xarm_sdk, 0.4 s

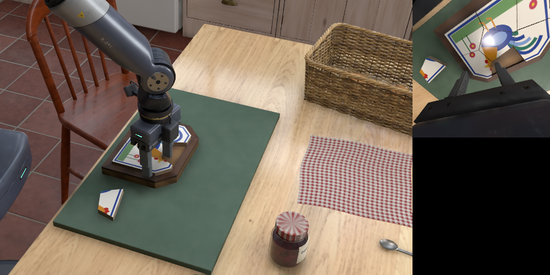R 435 183 56, 0 0 -100, 36 93 1, 62. Base. Camera 681 -682 849, -13 77 -63, 98 19 3
arm.set_servo_cartesian([434.6, 182.7, 56.4, 179.7, 0.2, 159.1])
arm.set_gripper_position(478)
base.move(0.0, 0.0, 0.0)

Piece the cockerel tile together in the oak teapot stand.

arm.set_servo_cartesian([402.7, 136.4, 80.0, 180.0, 0.6, 158.6])
arm.set_gripper_position(685)
base.move(0.0, -0.1, 0.0)
